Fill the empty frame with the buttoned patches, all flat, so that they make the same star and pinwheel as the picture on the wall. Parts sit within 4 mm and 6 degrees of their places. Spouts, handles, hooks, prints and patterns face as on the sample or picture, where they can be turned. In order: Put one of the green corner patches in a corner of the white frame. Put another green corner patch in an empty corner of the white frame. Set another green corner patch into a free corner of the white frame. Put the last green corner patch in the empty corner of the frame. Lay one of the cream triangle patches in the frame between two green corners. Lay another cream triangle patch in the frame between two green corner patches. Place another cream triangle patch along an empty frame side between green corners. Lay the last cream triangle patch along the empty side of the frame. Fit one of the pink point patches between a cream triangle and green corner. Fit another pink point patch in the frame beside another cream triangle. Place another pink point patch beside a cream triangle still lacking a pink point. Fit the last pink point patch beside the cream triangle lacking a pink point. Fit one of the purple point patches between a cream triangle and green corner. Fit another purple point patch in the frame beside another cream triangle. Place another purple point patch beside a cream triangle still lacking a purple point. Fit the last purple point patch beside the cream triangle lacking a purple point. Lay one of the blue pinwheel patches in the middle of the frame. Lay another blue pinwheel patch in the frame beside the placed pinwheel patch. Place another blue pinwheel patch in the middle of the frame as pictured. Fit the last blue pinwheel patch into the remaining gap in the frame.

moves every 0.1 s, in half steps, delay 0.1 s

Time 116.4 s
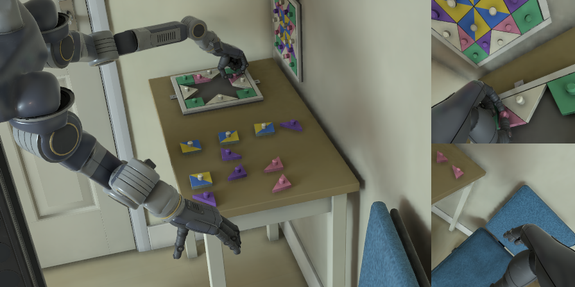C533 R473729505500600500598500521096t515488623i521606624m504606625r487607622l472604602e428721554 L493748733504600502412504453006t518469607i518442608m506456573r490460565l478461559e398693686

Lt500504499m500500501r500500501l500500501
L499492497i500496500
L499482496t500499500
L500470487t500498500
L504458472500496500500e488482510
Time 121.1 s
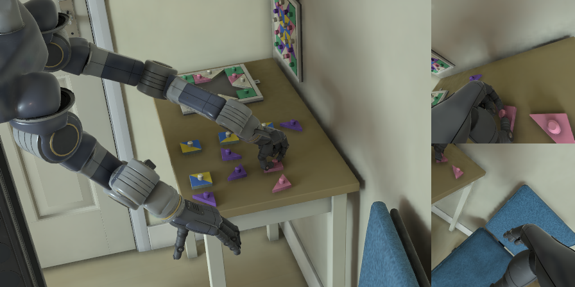C533 R473729505500600500598500521096t515488623i521606624m504606625r487607622l472604602e428721554 L515750606503600503432504427006t518469607i518439608m506456574r490460566l478461560e441699642

hold
L497500501t500501499i500501499
Li500502499m500500499r500500499l501500499
Lm500500498r500500498l501500498
Lt500499499i500503499m500500497r500500497l501500497
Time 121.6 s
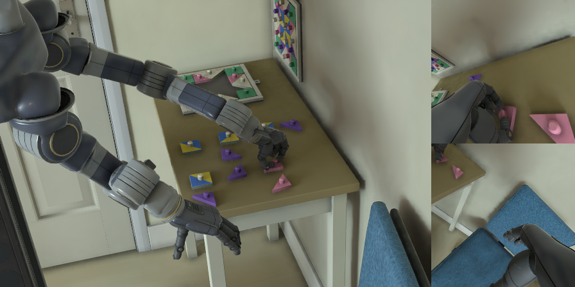C533 R473729505500600500598500521096t515488623i521606624m504606625r487607622l472604602e428721554 L515750606503600503432504427005t518468606i519442608m506456573r490460565l479461559e441699642

Lt500499500m500500497
hold
L498498499t500499500r500499499l500499499
L498492499
L497482501
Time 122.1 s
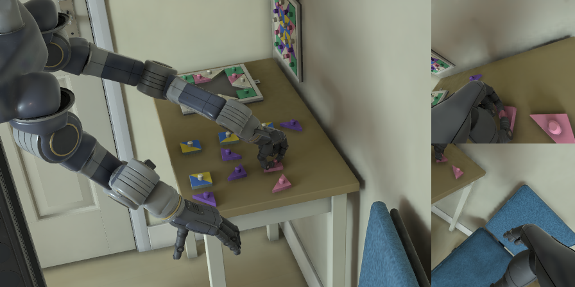C533 R473729505500600500598500521096t515488623i521606624m504606625r487607622l472604602e428721554 L515750606503600503432504427003t518467606i519443607m506456570r490459562l479460556e441699642

L494466511t500499500
L488456521i500502500e499484525
L475456546e488488547
L462462569e469500563
L454478586500498500500t500498499i500502499e453510570
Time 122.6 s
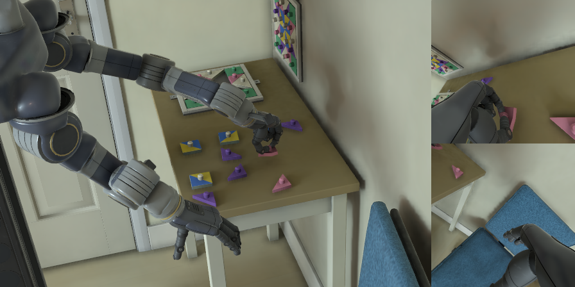C533 R473729505500600500598500521096t515488623i521606624m504606625r487607622l472604602e428721554 L512741613503600503432505427001t518466606i519444608m506456570r490459562l479460556e440697649

L452492593e441514570
L451498595e433514569
L449498594t500499500e428512563
L449500594t499500500i500502500m500500501r500500501l500501501e424512558
L449500594502498501500e420508550
